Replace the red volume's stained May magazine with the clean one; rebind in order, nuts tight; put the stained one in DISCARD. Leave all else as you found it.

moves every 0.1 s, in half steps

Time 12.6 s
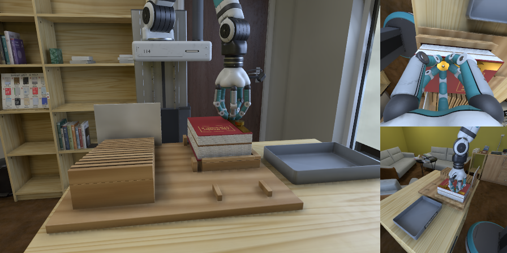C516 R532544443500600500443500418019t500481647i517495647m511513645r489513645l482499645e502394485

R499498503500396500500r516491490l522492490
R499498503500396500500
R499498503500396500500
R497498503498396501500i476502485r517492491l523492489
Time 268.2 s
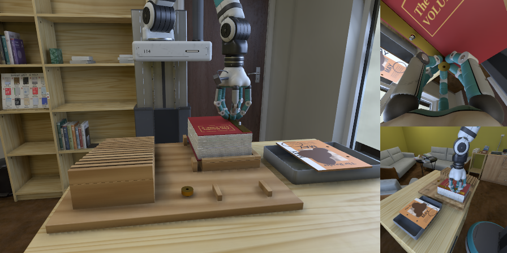C516 R532544443500600500501500600020t500483646i519494646m512515646r490514646l483496647e502394486

R497498503500606500500m489488491
R497498503500604500500
R497498503500606500500
R497498503502606499500
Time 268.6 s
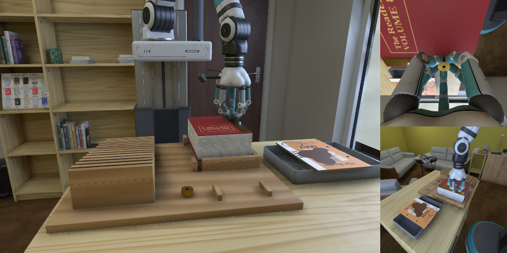C516 R532544443500600500579500561020t500483647i518494646m511515646r489514646l483495647e502394486

R499498503502606499500
R499498503500606500500
R499498503500604500500
R499498503500604500500t500513493i484505491r510489492l518503490
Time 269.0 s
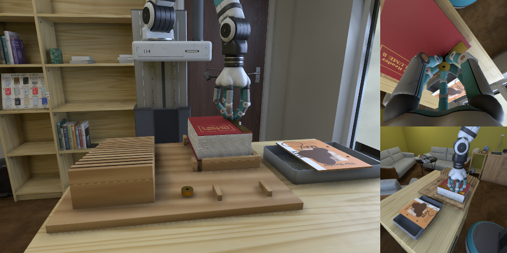C516 R532544443500600500600500496020t500483647i518495646m511515646r489514646l483495647e502394486

R499498503500606500500
R499498503499606498500
R499498503499606498500
R499498503500606500500
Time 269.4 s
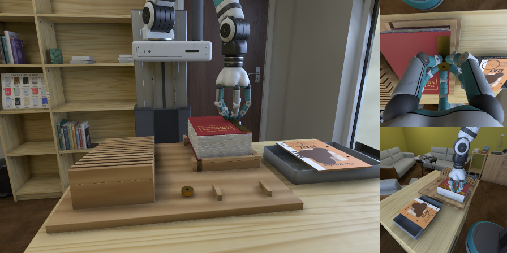C516 R532544443500600500567500426020t500483646i518495646m511515646r489514646l483495647e502394486

R501498502500606500500
R501498502499606498500
R501498502499604498500
R501498502499604498500
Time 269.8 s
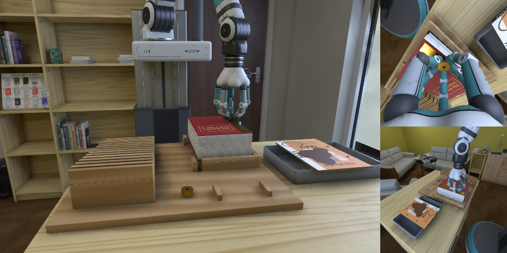C516 R532544443500600500493500400020t500483646i518495646m511515646r489514646l483495647e502394486

R500498500500606500500t500513493i484505491m489489492
R500496500500606500500
R498498501499606498500
R498498501497606499500
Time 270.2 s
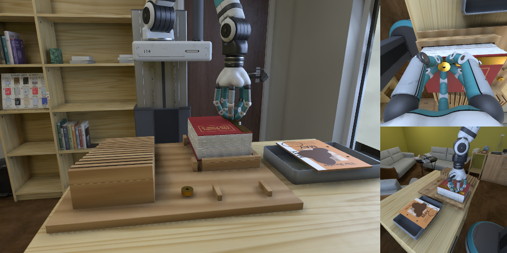C516 R532544444500600500418500443020t500483646i518496646m511516646r489515646l483495647e502394486

R498498501500606500500
R498498501500606500500
R498498501500606500500t500512493i485504492m491489492r510490492l517503491
R496498502500604500500t500505497i493502497m496495497r505495497l508502496
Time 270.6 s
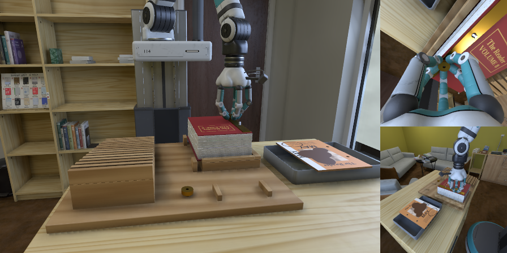C516 R533544443500600500402500520020t500483646i519496646m511516646r489515646l483495647e502394486

R496498502500604500500t500499500i500500501m499500500r500499500l500499500
R496498502500550500500i501500500m500501500r499500500l499500500
R497498503500464500500m500501500r499501500
R497498503498412501500t500500499i501500499l500500499
